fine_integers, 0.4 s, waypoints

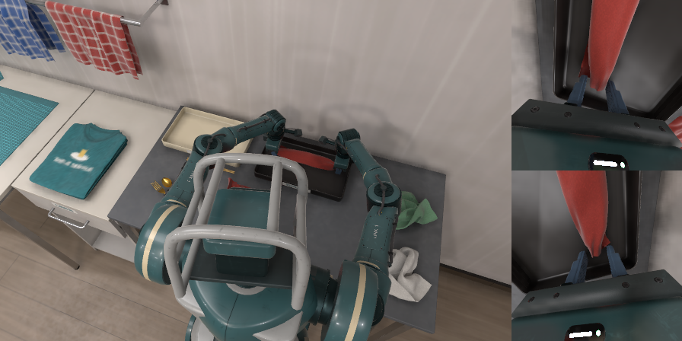R 644 -130 28, 15 -1 -99, 99 2 15, 36. L 643 128 30, 15 0 -99, -99 -3 -15, 36. Base. Camera -156 -101 1122, 52 21 -83, 34 -94 -3
64433,-13017,2797,21203,21585,1497,3633,64290,12849,2970,-21716,21169,-1636,3573,0,0,0

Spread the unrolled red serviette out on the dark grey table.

64476,-13939,7217,21211,21588,1487,3934,64215,13802,7343,-21710,21179,-1631,3873,-21,-14,-1
